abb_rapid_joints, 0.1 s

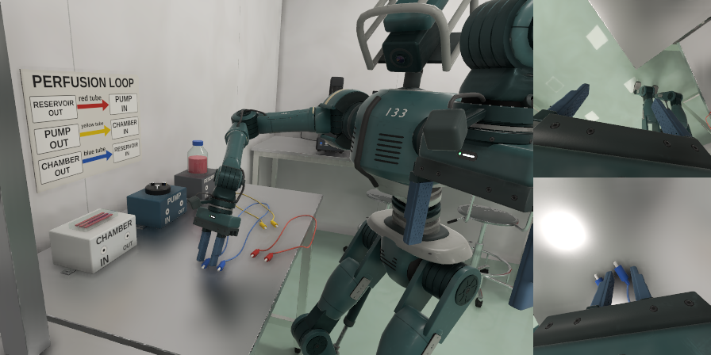R joints 82 36 -106 100 -114 52 -142, 504 -102 17, 31 21 -93, 58 -82 0, 30. L joints -7 116 13 100 116 -91 15, 380 447 294, 0 0 -100, 0 -100 0, 110. Torso joints 379. Base. Camera 684 646 454, -39 -88 -27, -92 39 5
T_ROB_R: MoveAbsJ [82.3,36.1,-106.4,99.8,-114.4,52.5,-142.3], vmax, fine, tool0;
T_ROB_R: g_MoveTo 29.9;
T_ROB_L: MoveAbsJ [-6.6,115.8,13.0,100.2,116.2,-90.6,14.8], vmax, fine, tool0;
T_ROB_L: g_MoveTo 110.0;
Set_torso [379.2];
Set_base [0.0,0.0,0.0];

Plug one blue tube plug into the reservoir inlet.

T_ROB_R: MoveAbsJ [82.3,36.1,-106.5,99.9,-114.9,52.6,-141.9], vmax, fine, tool0;
T_ROB_R: g_MoveTo 2.0;
Set_base [-0.3,0.0,0.0];
